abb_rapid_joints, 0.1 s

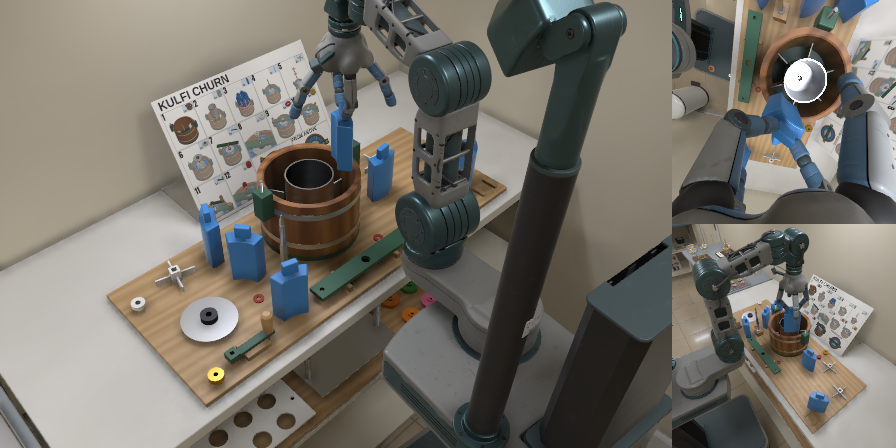R joints -4 8 -5 90 -1 95 21, 522 -5 318, 0 0 -100, 92 -40 0, 26, tips 0 -22 156, 97 0 156, 0 23 157, -97 0 156. Torso joints 582. Base. Camera -372 686 1039, 59 -44 -68, -60 -80 0
MoveAbsJ [-4.4,8.1,-4.8,89.5,-1.3,95.0,21.0], vmax, fine, tool0;
g_MoveTo 25.8;
Set_thumb [0.0,-22.0,156.4];
Set_index [97.4,0.0,155.7];
Set_middle [0.0,22.8,157.1];
Set_ring [-97.0,0.0,155.8];
Set_torso [581.6];
Set_base [0.0,0.0,0.0];

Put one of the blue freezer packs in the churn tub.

MoveAbsJ [-4.7,8.9,-5.5,94.4,-3.2,90.9,22.3], vmax, fine, tool0;
g_MoveTo 11.1;
Set_thumb [0.0,-5.7,148.2];
Set_index [97.0,0.0,155.9];
Set_middle [0.0,-4.2,142.1];
Set_ring [-97.1,0.0,155.7];
Set_base [0.1,0.0,0.0];
